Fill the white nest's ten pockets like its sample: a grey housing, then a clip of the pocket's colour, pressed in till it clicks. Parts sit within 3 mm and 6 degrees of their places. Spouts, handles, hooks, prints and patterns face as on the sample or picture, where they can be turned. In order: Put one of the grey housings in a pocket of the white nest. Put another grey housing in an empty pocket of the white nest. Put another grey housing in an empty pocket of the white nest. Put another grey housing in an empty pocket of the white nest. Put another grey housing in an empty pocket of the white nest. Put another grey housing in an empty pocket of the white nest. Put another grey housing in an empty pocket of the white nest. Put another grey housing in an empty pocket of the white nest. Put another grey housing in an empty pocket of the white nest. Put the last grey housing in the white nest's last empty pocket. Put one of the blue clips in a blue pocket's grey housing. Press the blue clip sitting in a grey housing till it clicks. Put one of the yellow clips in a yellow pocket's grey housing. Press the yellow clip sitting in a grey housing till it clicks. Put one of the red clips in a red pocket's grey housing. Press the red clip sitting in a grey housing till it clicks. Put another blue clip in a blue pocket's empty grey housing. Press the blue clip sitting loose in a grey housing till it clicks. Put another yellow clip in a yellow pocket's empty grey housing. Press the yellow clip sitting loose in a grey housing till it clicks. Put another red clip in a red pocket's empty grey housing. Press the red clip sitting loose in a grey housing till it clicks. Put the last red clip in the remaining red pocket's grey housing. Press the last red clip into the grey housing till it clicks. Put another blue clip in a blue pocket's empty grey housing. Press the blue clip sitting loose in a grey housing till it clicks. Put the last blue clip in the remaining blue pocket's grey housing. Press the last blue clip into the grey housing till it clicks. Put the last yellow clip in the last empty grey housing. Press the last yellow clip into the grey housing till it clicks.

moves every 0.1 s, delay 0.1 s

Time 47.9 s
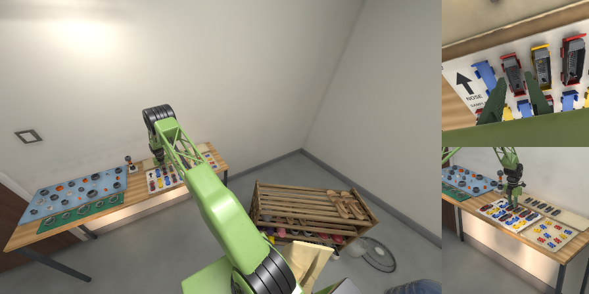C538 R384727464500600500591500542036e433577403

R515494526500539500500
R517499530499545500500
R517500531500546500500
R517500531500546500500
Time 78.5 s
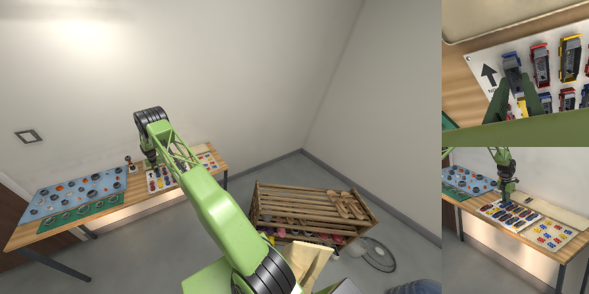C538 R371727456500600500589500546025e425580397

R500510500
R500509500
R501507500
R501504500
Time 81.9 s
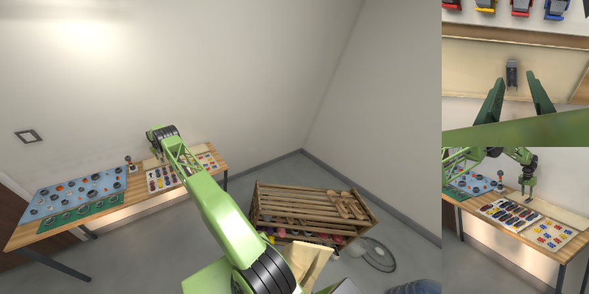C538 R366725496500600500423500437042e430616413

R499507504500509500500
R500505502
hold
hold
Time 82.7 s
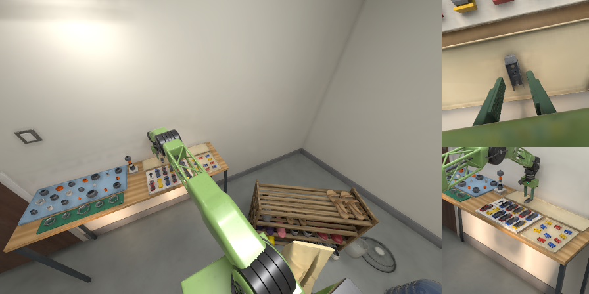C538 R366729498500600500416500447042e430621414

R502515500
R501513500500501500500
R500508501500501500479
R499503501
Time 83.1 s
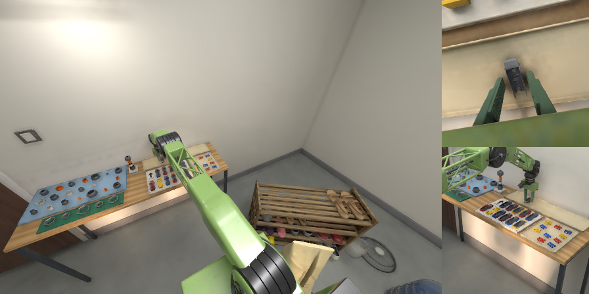C538 R366734498500600500415500447042e430624414

hold
hold
hold
R500500501
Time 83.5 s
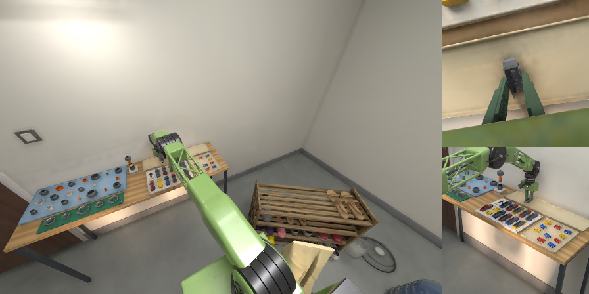C538 R366734499500600500415500447025e430625414

hold
R500500500
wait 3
R500495500
R500489500500499500500
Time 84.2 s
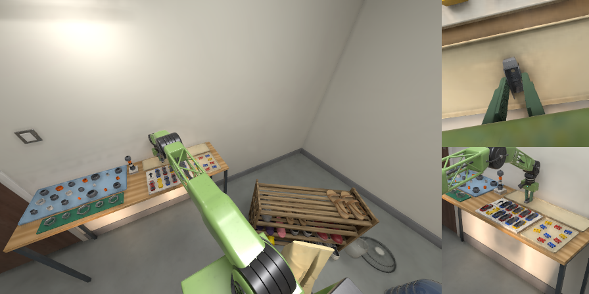C538 R366734499500600500415500447025e430625414

R501478497500496500500
R502472492500490500500
R505475482500477500500
R507486473500465500500
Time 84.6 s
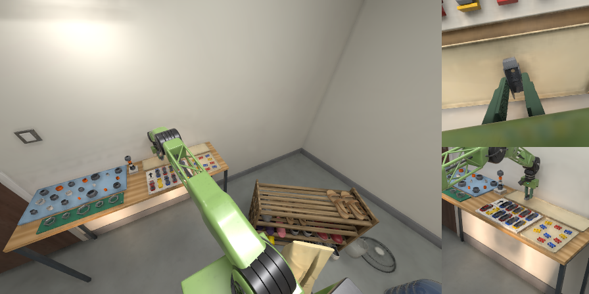C538 R366725497500600500422500438025e430611412

R508495467500459499500
R508498466500457499500
R509499466500457500500
R509500466500457500500
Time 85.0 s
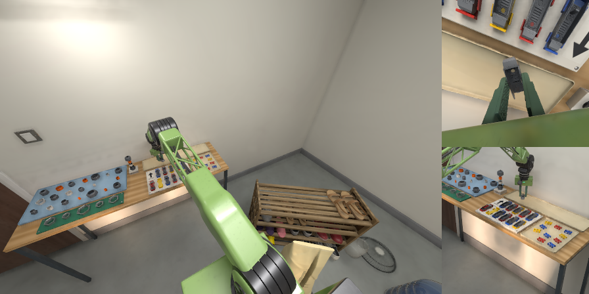C538 R370723483500600500471500404025e430593407

R509499466500457499500
R508500467500457499500
R508500467499457499500
R509500466499457500500
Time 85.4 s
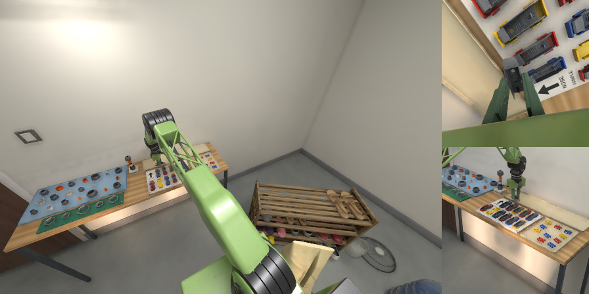C538 R374723470500600501526501403025e430583403

R508500466500457500500
R509500466500457500500
R508500467500456499500
R509500467500456499500
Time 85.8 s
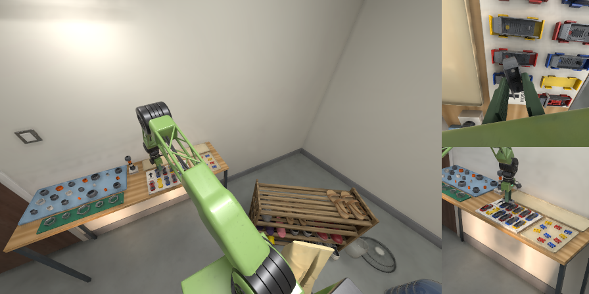C538 R378723454500600501583501444025e429572396

R509499466500457500500
R508499466500457500500
R508502467500457499500
R508504467499458499500
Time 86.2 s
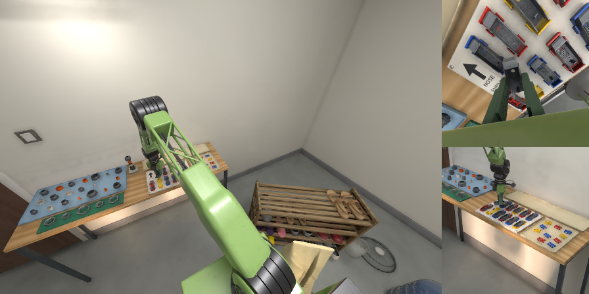C538 R381723442499600501600501497025e428566392

R507506474499466499500
R505509484500479500500
R502509493500490500500
R501506498
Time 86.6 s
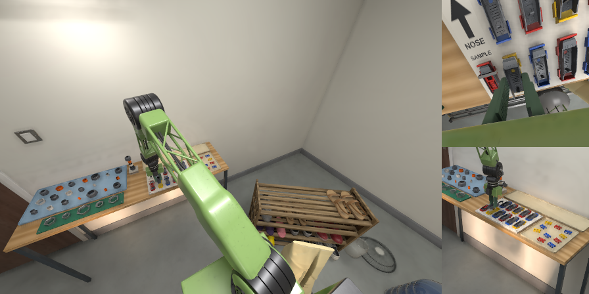C538 R385726431500600501589500545025e426563388

hold
hold
hold
hold
hold
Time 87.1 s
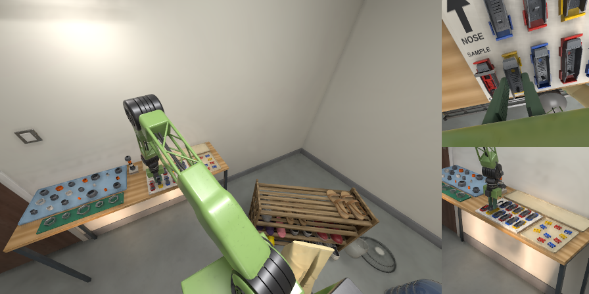C538 R385727430500600500589500546025e426564388

R500503500
R500506499
R500509499
R500510500
R500509501
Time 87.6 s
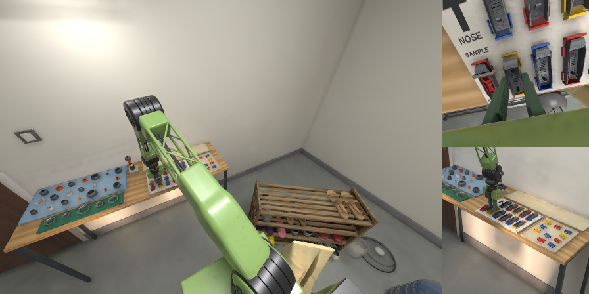C538 R385730430500600500589500546025e425566389

R501507501
R501504500
R500503500500500500511
hold
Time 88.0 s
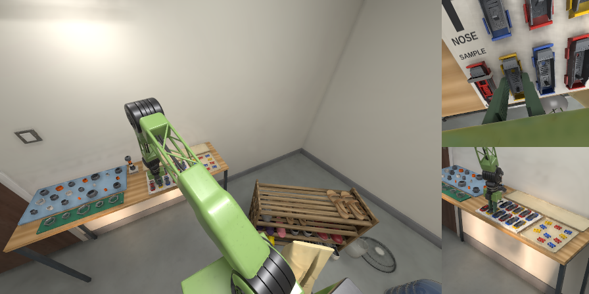C538 R385732430500600500589500546025e424568390

hold
hold
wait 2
R500495500
R501489500500501500500
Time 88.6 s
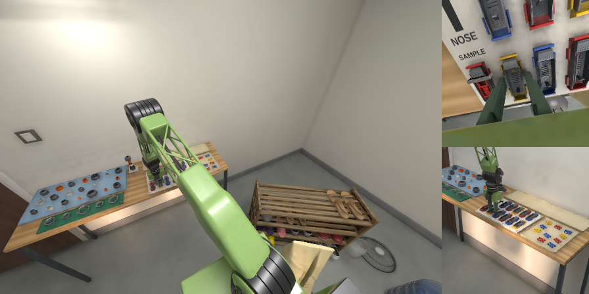C538 R385732430500600500589500546036e424568390

R502481502500505500500
R505478504500512500497
R511484510500525500500
R516494514500537500500
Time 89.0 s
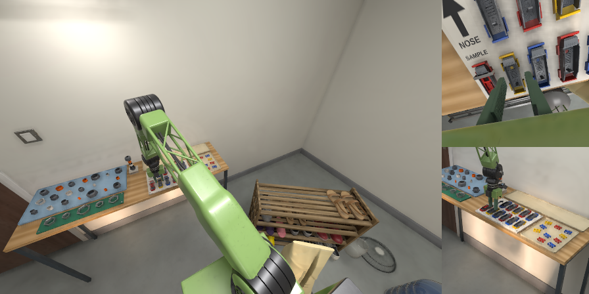C538 R386726431500600500592500539033e427563389

R519499517500543500500
R520499517500545500500
R520499517500545501500
R519501518500545500500
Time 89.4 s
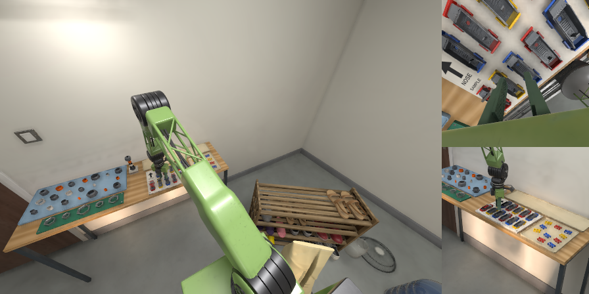C538 R394724439500600500596500472033e434561394

R519500517500545500500
R519500517500545500500
R520500518500545500500
R519500518500545500500
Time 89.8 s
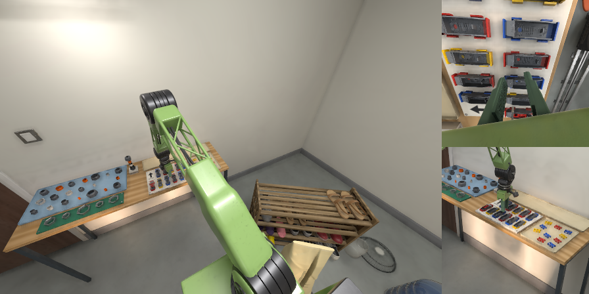C538 R402724446500600500558500419033e440562400

R519500517500545500500
R519500517500545500500
R519500517500545500500
R519500517500545500500
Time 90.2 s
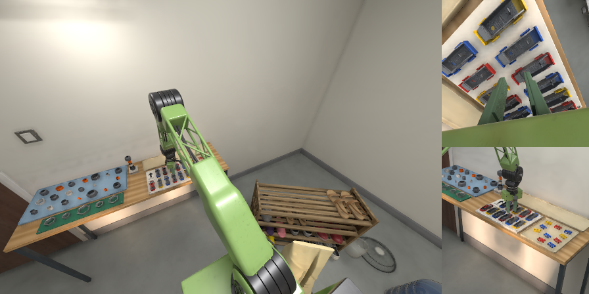C538 R409724453500600500504500400033e444562403

R520500517500544500500
R520500517500544500500
R519500517500545500500
R519500517500545500500
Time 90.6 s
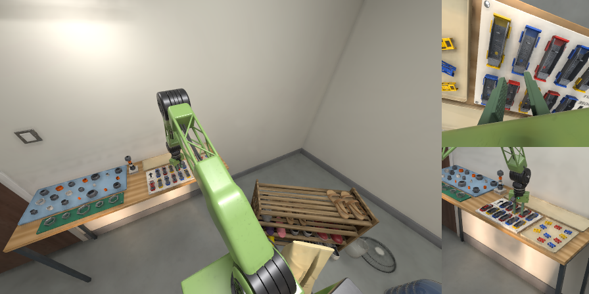C538 R419724461500600500436500424033e452563409

R519501517500545500500
R519500517500545500500
R519500517500545500500
R520500517500545500500
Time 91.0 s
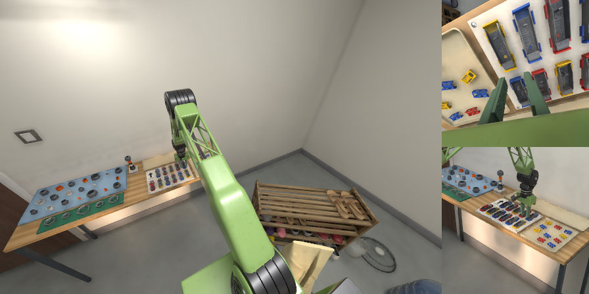C538 R427724469500600500402500480033e459564413

R520500517501545500500
R519500517501545500500
R519500517500545500500
R519500518500545500500
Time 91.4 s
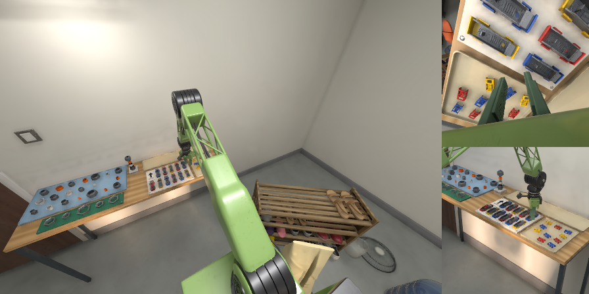C538 R435724476500600500411500545033e465566417

R520500518500545500500
R519502517500544501500
R518506516500542500500
R514510512500532500500
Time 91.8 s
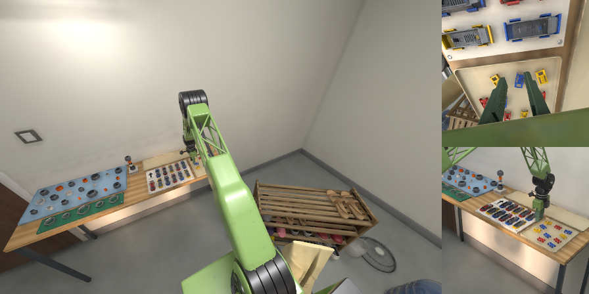C538 R443725484500600500456500590033e471569422

R508514507500519500500
R504512503501509500500
R501507501
R500503500
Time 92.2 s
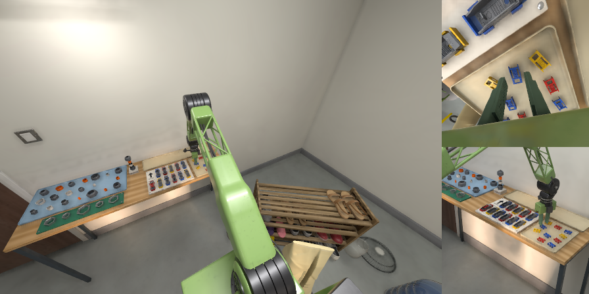C538 R446729486500600500480500598033e472572424

R500502500
hold
hold
hold
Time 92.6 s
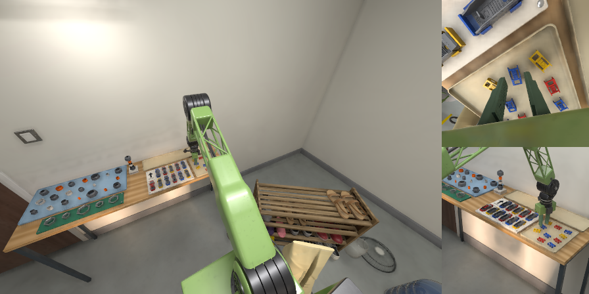C538 R446730486500600501481499598033e472573424

R500502500
R500504500
R500508500
R499510499
